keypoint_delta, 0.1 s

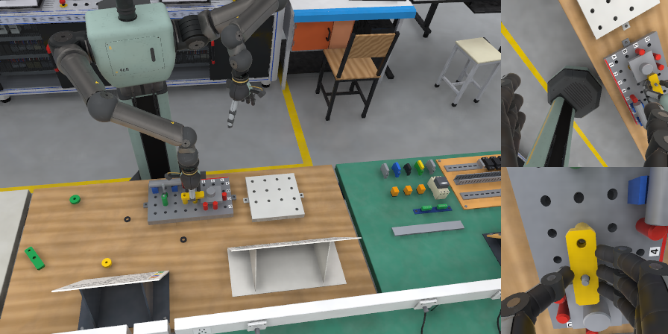R -178 1297 934, 1 100 1, -12 -1 99, 22, tips 0 -20 144, 23 19 147, 0 20 146, -23 20 146. L -1 1026 1129, 0 100 0, -43 0 -90, 126, tips 0 76 145, 23 -74 147, 0 -74 147, -23 -74 147. Base. Camera 1379, 3 77 64, 100 -4 0

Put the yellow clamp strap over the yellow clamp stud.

R499505500499500515503500486t500524489i500485495m500486495r500486495 L500500500500500500500500500t500500500 B500500500
